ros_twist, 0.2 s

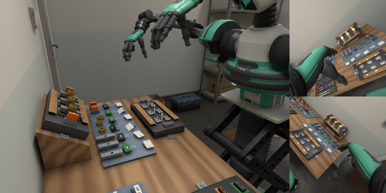R 408 -379 216, -4 17 -98, 93 36 2, 96, tips 15 -12 123, 23 106 124, 6 106 125, -10 40 66, -22 39 60. L 430 -16 319, 0 0 -100, -100 0 0, 96, tips 15 12 123, 21 -106 124, 4 -106 125, -13 -107 122, -28 -104 102. Base. Camera 736 500 387, -36 -85 -38, -92 39 0

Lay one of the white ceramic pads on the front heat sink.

right_twist: {linear: {x: 0.135, y: 0.041, z: -0.126}, angular: {x: 0.18, y: -0.06, z: 1.05}}
right_gripper: {position: 0.096}
right_thumb: {thumb_x: 0.000, thumb_y: 0.000, thumb_z: 0.000}
right_index: {index_x: 0.000, index_y: 0.000, index_z: 0.000}
right_middle: {middle_x: 0.000, middle_y: 0.000, middle_z: 0.000}
right_ring: {ring_x: 0.000, ring_y: 0.000, ring_z: 0.000}
right_little: {little_x: 0.000, little_y: 0.000, little_z: 0.000}
left_twist: {linear: {x: 0.000, y: 0.000, z: 0.000}, angular: {x: 0.00, y: 0.00, z: 0.00}}
left_gripper: {position: 0.096}
left_thumb: {thumb_x: 0.000, thumb_y: 0.000, thumb_z: 0.000}
left_index: {index_x: 0.000, index_y: 0.000, index_z: 0.000}
left_middle: {middle_x: 0.000, middle_y: 0.000, middle_z: 0.000}
left_ring: {ring_x: 0.000, ring_y: 0.000, ring_z: 0.000}
left_little: {little_x: 0.000, little_y: 0.000, little_z: 0.000}
cmd_vel: {linear: {x: 0.000, y: 0.000}, angular: {z: 0.00}}
